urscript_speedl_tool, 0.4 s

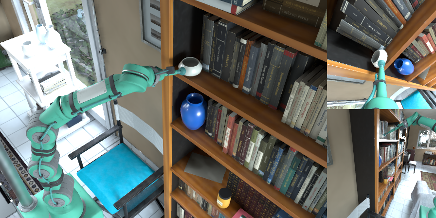R 66 740 1011, 54 44 72, 35 66 -67, 0. Camera 2264, -1 68 73, 100 1 0

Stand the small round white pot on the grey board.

speedl(in_tool([0.006, -0.007, 0.028, 0.00, 0.00, 0.00]), a=5)
rq_move(255)
